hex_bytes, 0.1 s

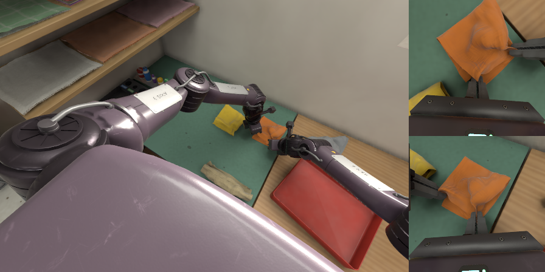R 341 721 382, 1 85 53, 100 -1 -2, 3. L 254 724 450, 27 96 4, 15 0 -99, 2. Base. Head 35 59. Camera 747, 0 86 51, 100 0 0

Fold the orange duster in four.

8007F67FB80F809802CD7800800800800800800CBF800800800800800
